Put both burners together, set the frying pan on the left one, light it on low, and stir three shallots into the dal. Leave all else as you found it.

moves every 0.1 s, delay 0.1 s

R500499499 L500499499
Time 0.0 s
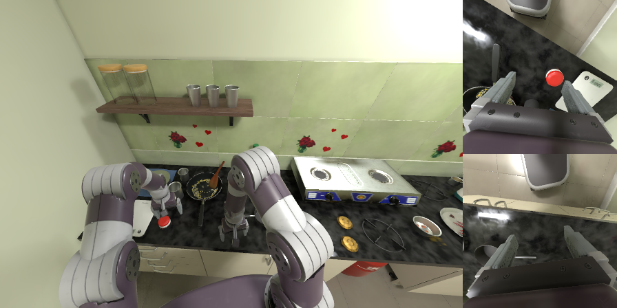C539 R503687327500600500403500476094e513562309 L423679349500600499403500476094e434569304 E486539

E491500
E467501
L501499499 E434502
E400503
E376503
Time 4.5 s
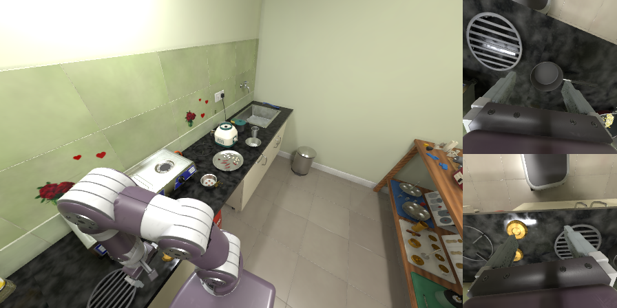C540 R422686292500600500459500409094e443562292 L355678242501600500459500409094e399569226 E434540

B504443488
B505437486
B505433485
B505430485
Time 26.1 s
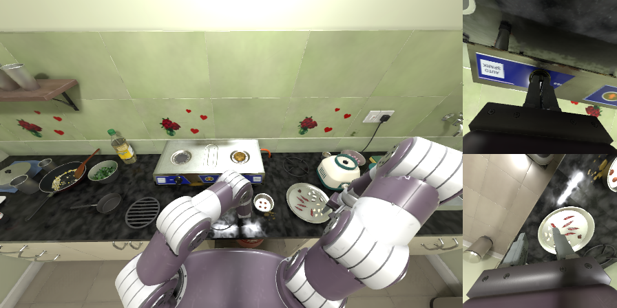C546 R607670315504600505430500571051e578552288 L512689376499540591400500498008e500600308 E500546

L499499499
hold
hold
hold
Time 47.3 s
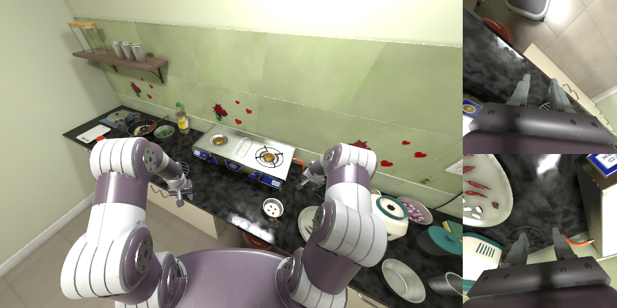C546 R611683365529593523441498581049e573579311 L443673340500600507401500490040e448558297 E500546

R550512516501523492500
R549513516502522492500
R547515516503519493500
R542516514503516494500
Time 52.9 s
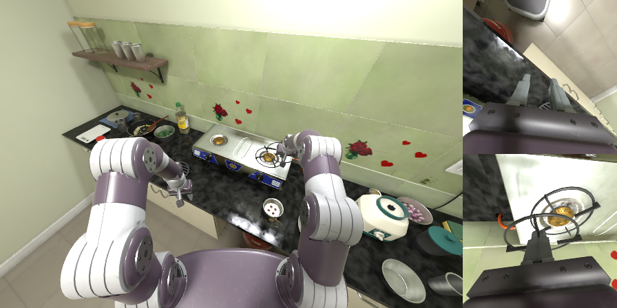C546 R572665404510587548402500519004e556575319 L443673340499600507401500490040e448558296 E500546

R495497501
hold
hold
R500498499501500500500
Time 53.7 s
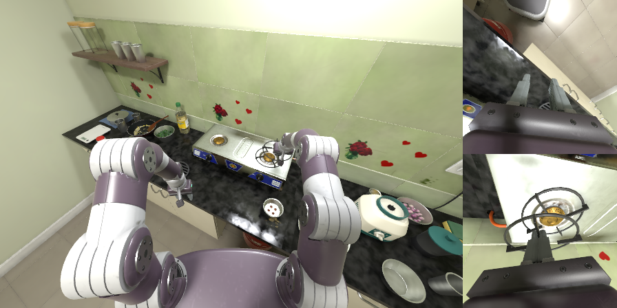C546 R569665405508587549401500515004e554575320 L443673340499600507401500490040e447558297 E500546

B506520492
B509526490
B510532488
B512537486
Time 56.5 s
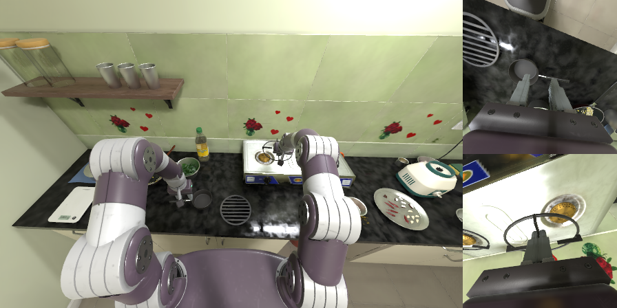C546 R570664405508587549401500515004e555575319 L444673339500600507401500490040e447558297 E500546

B512537486
B510531488
B508526490
B506520492
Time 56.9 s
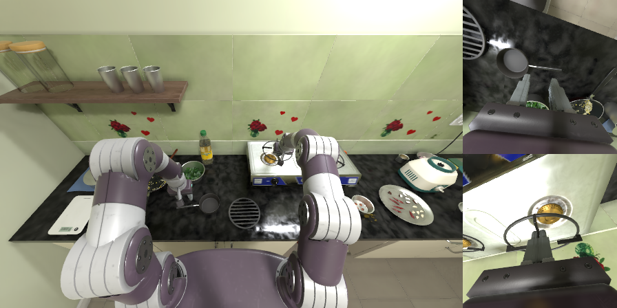C546 R570664405508587549401500515004e556575319 L444673339500600507401500490040e448558297 E500546

B504514494
B503507497
hold
hold
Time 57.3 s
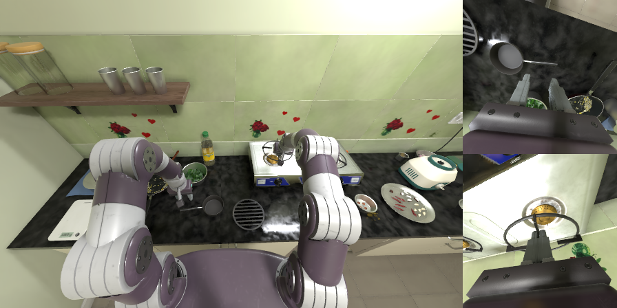C546 R570664405508587549401500515004e557575319 L444673339500600507401500490040e449558296 E500546

R501499499
hold
hold
R496508497 L495489500504499500500
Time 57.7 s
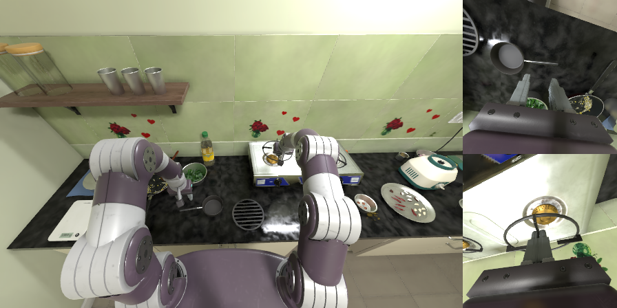C546 R570665405508587549401500515004e555575319 L443673340499600507401500490040e448558296 E500546

R494518496500499500500 L491481502509497501500
R492524494500498500500 L482487504517494502500
R491523494501498500500 L475499506523492503500
R493519495 L474504505523492504500
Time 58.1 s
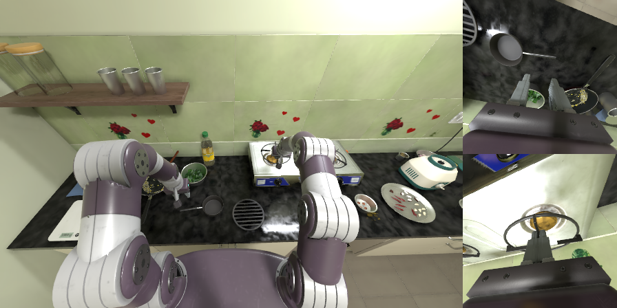C546 R567673404507587549401500514004e555579321 L438668341497597524401501484040e446555288 E500546

R495512497501499500500 L476504504519493505500
R497508498 L480504503516495504500
R498508498 L481504503517496505500
R499508499 L474505504521496510500
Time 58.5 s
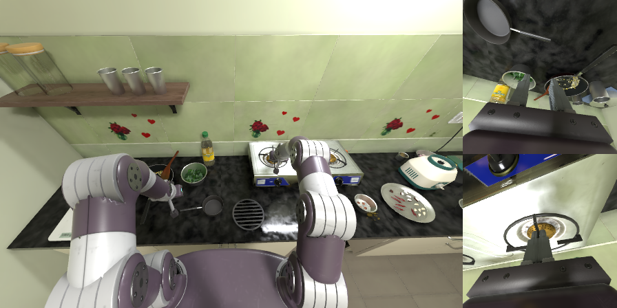C546 R565679403506586550401500512004e554582323 L430670344488587548403500475040e445559285 E500546

R500507499500500500523 L465506504522496516500
L461506502517499523500e488529520
R500500498 L462506501510501529500e489527529
R500500499 L466506500502503532500e492527530
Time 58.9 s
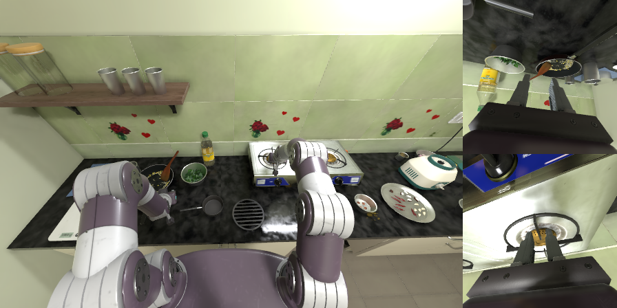C546 R565681403506587550401500512027e555584324 L416673346468566568406483472040e440570292 E500546

L469507499496503533500
L471506499493503533500
L472505499492502532500
L472506498490501531500
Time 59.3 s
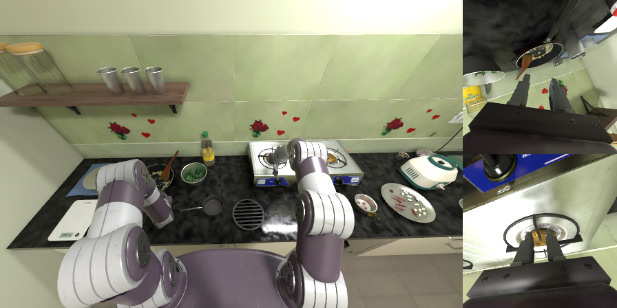C546 R565681403506587550401500512027e555583323 L403676346445550567421442479040e438580300 E500546

L474507498489500531500
L477510498487500531500
L480512498486500530500
L483514498486499528500
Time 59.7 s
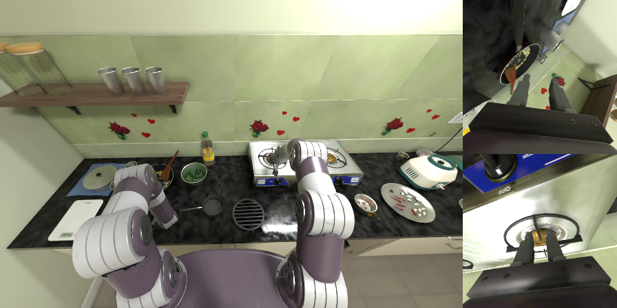C546 R565681403506587550401500512027e555583323 L392680346428533561453412492040e436594307 E500546

L486515498487499526500
L491513498489499521500
L494509498492499515500
L498505498
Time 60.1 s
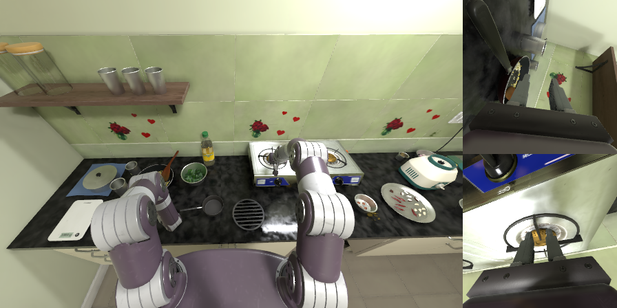C546 R565681403506587550401500512027e555583323 L387685346419518556485402509040e436608311 E500546

L500501499498500502500
hold
L500499499500500500500
hold
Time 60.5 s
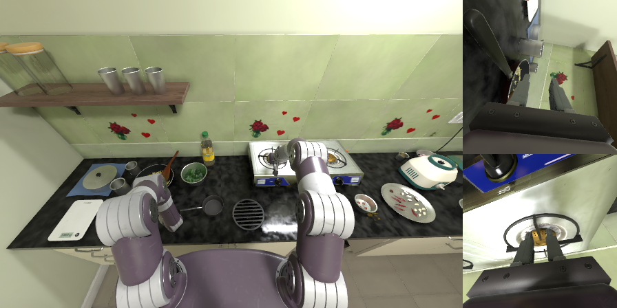C546 R565681403506587550401500512027e555583323 L386686346418516555489401511040e435608311 E500546

hold
hold
hold
R501487498 L501510499
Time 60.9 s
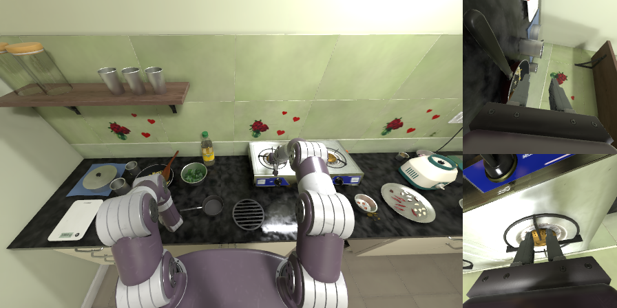C546 R565681403506587550401500512027e555583323 L386686346418516555489401511040e435609311 E500546

R502476496 L501521499
R507472485499501500500 L501528498
R514477472497503500500 L502531498
R522485460496506501500 L500531499500500500500
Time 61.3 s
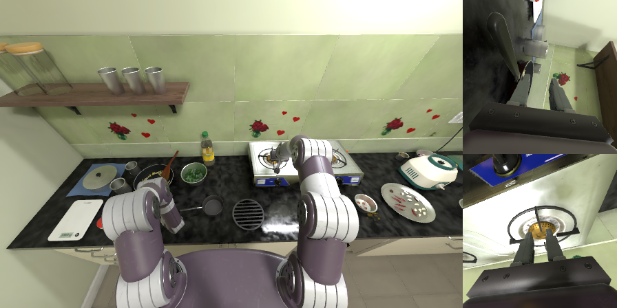C546 R567673399507587549401500513027e556574317 L387696345418515555489401511040e436620312 E500546

R527494453495507501500 L498528501
R528498451495508501500 L493519504
R528499450495509501500 L488511508
R528499449494509501500 L485506509
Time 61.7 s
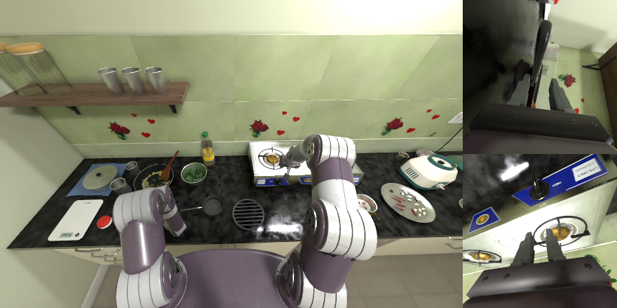C546 R578670381510590543403500524027e560566308 L384706347418515555489401511040e433629312 E500546

R528499449494510501500 L486504509
R528499450495511502500 L486502509
R528499449495511502500 L488502508500500499460
R529499449494512502500 L493500504
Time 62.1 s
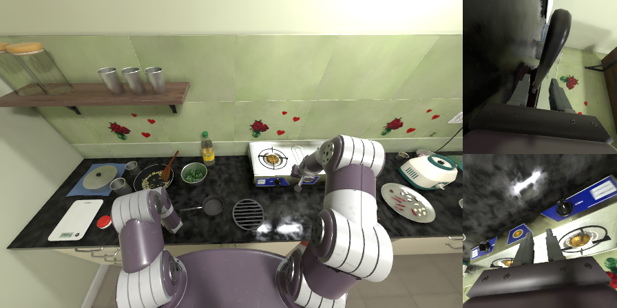C546 R589670360514593535407499537027e565560299 L378708351418515555489401511040e429631312 E500546

R529499448494513502500 L498499501500500500500
R528499448495514502500
R528499449495514502500
R529498449495515503500
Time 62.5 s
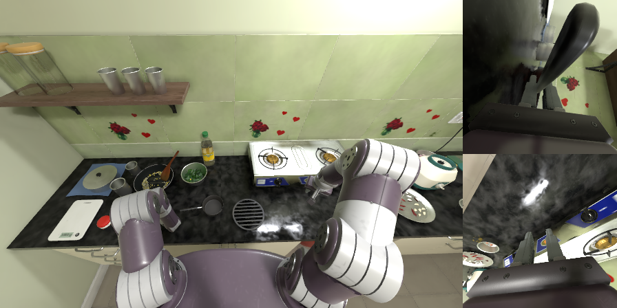C546 R600669340516595526416499554027e569556290 L377708352418515555489401511017e429631313 E500546

R529498449495516503500
R528498448496517503500
R527499448496517503500
R527499448496517503500
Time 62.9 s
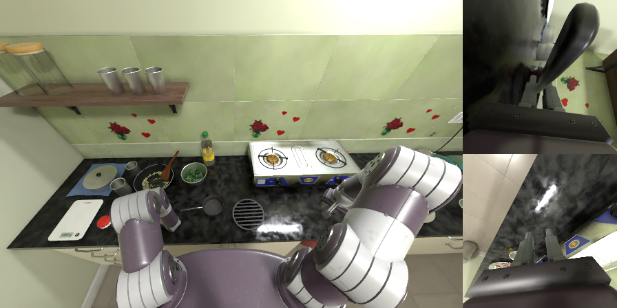C546 R611668319516597518430499571027e574554281 L377708352418515555489401511017e429631313 E500546

R528498449496518503500
R527498449496519503500
R527498449496519504500
R526498450496518504500
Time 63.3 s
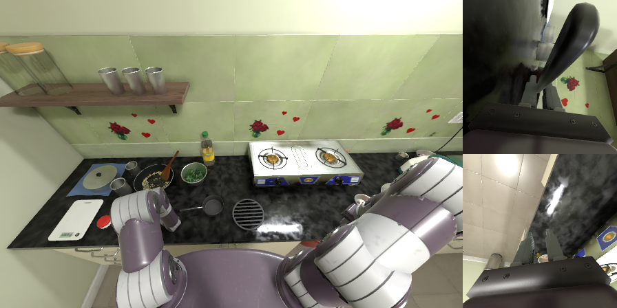C546 R621668299514598510450499587027e579553274 L377708352418515555489401511017e429631313 E500546

R524498453497517503500
R519499462498514503500
R514499472498510502500
R507499485
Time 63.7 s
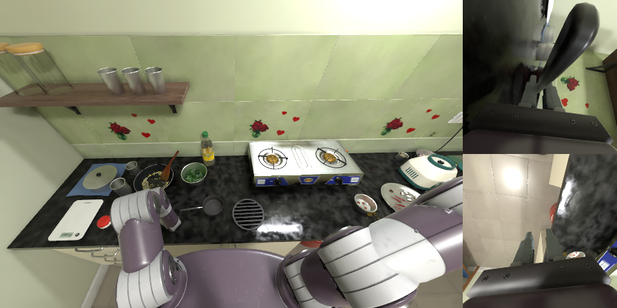C546 R630667282510599505470499595027e584554268 L377708352418515555489401511017e429631313 E500546

R503499494499502500500
hold
hold
hold
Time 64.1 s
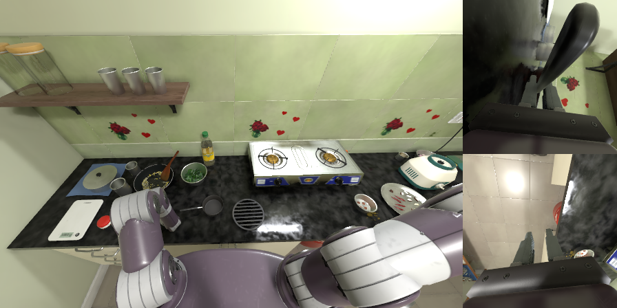C546 R631667280510599503473500596027e585554267 L377708352418515555489401511017e429631313 E500546

hold
hold
hold
hold
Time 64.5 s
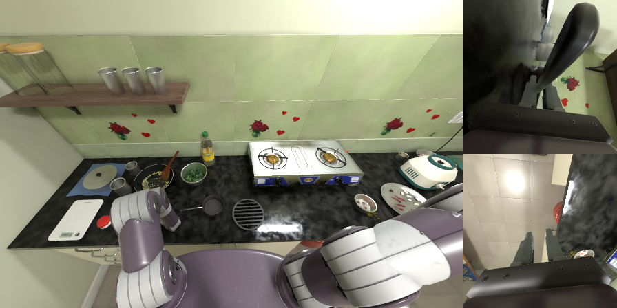C546 R631667280510599503473500596027e585554267 L377708352418515555489401511017e429631313 E500546

hold
hold
hold
hold
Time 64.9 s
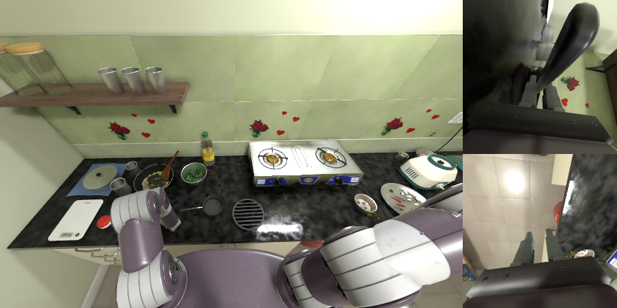C546 R631667280510599503473500596027e585554267 L377708352418515555489401511017e429631313 E500546

hold
hold
hold
hold
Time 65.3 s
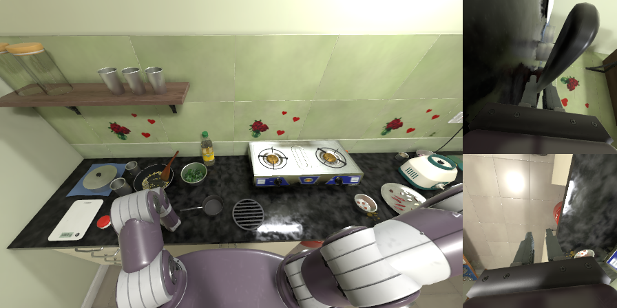C546 R631667280510599503473500596027e585554267 L377708352418515555489401511017e429631313 E500546

hold
hold
hold
hold
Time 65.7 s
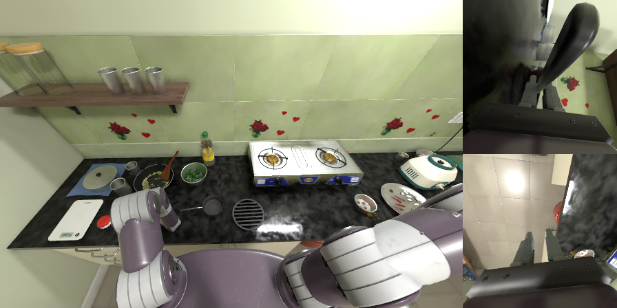C546 R631667280510599503473500596027e585554267 L377708352418515555489401511017e429631313 E500546

hold
hold
hold
hold
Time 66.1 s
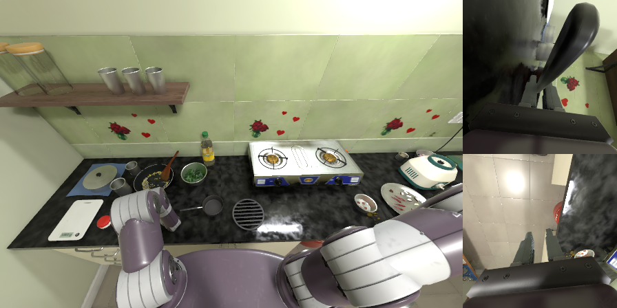C546 R631667280510599503473500596027e585554267 L377708352418515555489401511017e429631313 E500546

hold
hold
hold
hold
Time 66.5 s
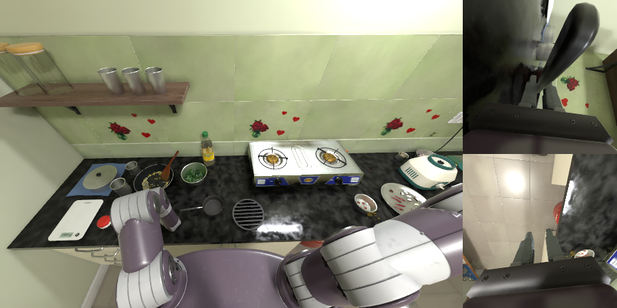C546 R631667280510599503473500596027e585554267 L377708352418515555489401511017e429631313 E500546

hold
hold
hold
hold
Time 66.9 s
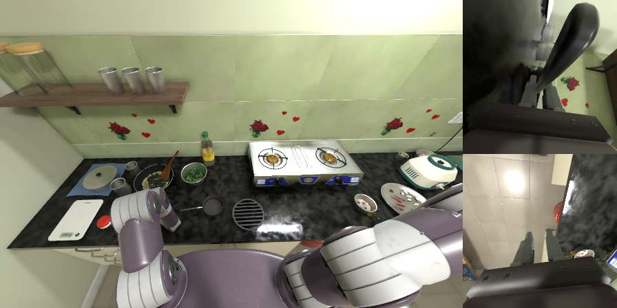C546 R631667280510599503473500596027e585554267 L377708352418515555489401511017e429631313 E500546

hold
hold
hold
hold
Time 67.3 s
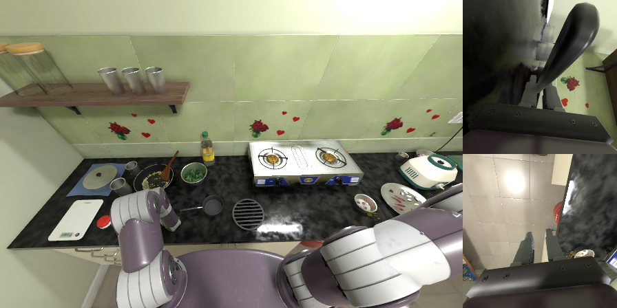C546 R631667280510599503473500596027e585554267 L377708352418515555489401511017e429631313 E500546

hold
hold
hold
hold
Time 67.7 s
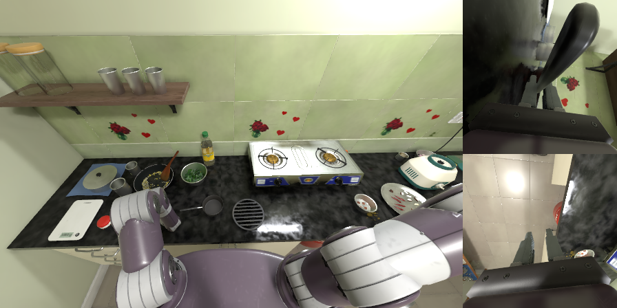C546 R631667280510599503473500596027e585554267 L377708352418515555489401511017e429631313 E500546

hold
hold
hold
hold
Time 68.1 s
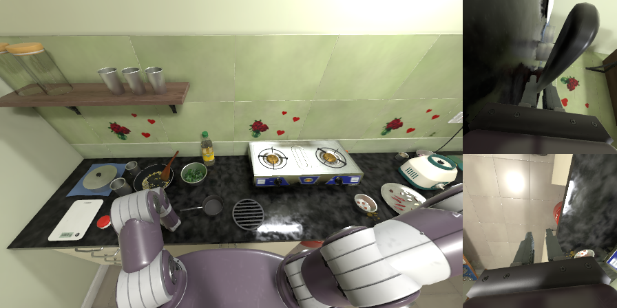C546 R631667280510599503473500596027e585554267 L377708352418515555489401511017e429631313 E500546

hold
hold
hold
hold
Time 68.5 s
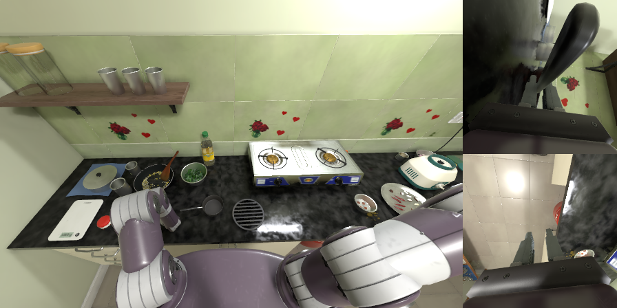C546 R631667280510599503473500596027e585554267 L377708352418515555489401511017e429631313 E500546

L500497499501500500500
L500496499502500501500
L499494498503500502500
L499493498505500502500
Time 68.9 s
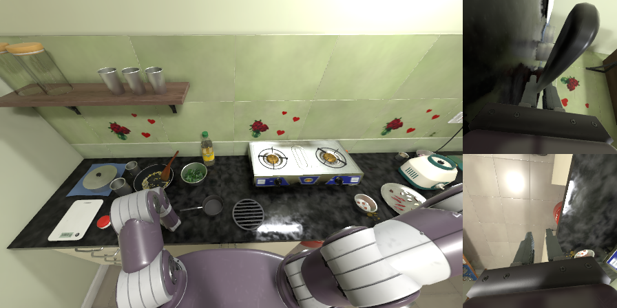C546 R631667280510599503473500596027e585554267 L377708352418515555489401511017e429631313 E500546

L499492499506500502500
L499492499506500502500
L499492498506500502500
L499490497507500502500
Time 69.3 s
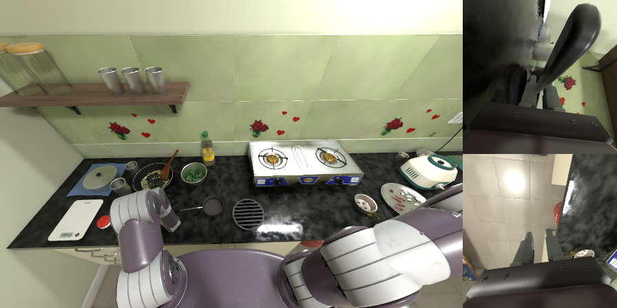C546 R631667280510599503473500596027e585554267 L377706352418512556491401508017e429631312 E500546

L499483494506500502500
L499476492505501501500
L498471491504501501500
L497471491
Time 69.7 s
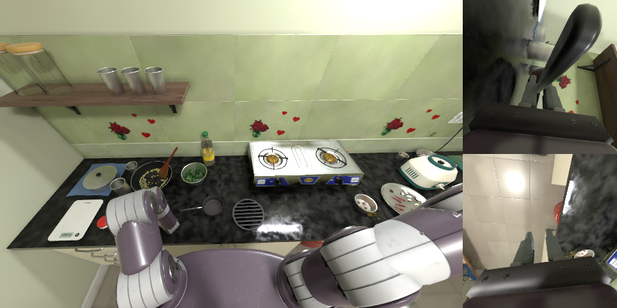C546 R631667280510599503473500596027e585554267 L377699349419509558492400504017e427624310 E500546

L497475492
L498480494504500501500
L499488496
hold
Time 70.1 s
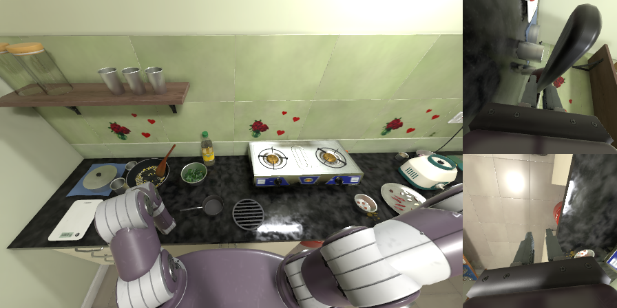C546 R631667280510599503473500596027e585554267 L376691347419509559492400504017e425617309 E500546

hold
L500497500
hold
hold
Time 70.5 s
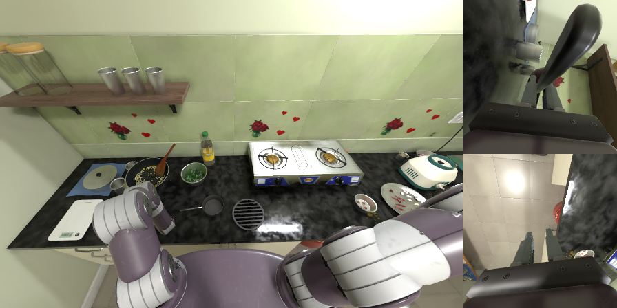C546 R631667280510599503473500596027e585554267 L376690347419508558492400504017e425617309 E500546

L500497499503500501500
L500496499
hold
hold
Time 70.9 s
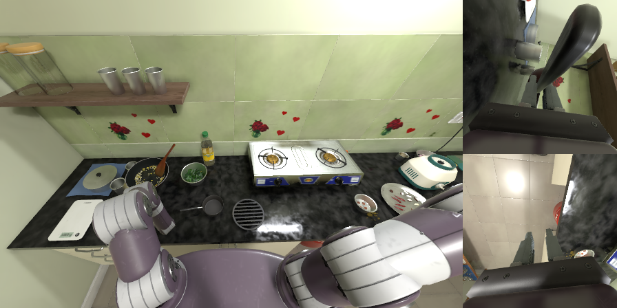C546 R631667280510599503473500596027e585554267 L376690347419508558493400504017e425617309 E500546

hold
hold
hold
hold
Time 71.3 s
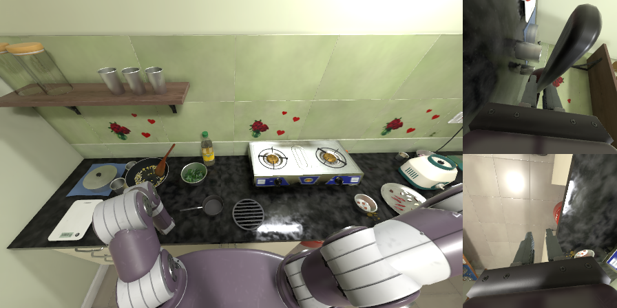C546 R631667280510599503473500596027e585554267 L376690347419508558493400504017e425617309 E500546

hold
hold
hold
hold
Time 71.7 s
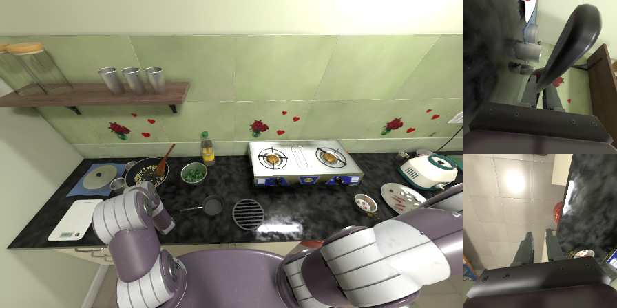C546 R631667280510599503473500596027e585554267 L376690347419508558493400504017e425617309 E500546

hold
hold
hold
hold
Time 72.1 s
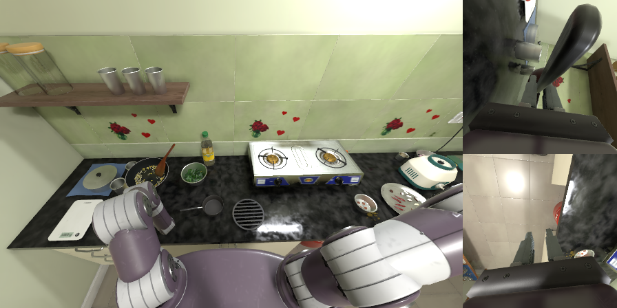C546 R631667280510599503473500596027e585554267 L376690347419508558493400504017e425617309 E500546

hold
hold
hold
hold
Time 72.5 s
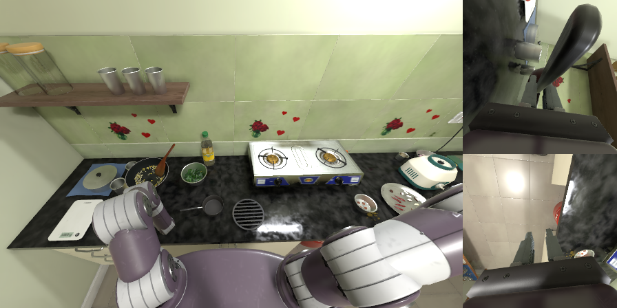C546 R631667280510599503473500596027e585554267 L376690347419508558493400504017e425617309 E500546

hold
hold
hold
hold
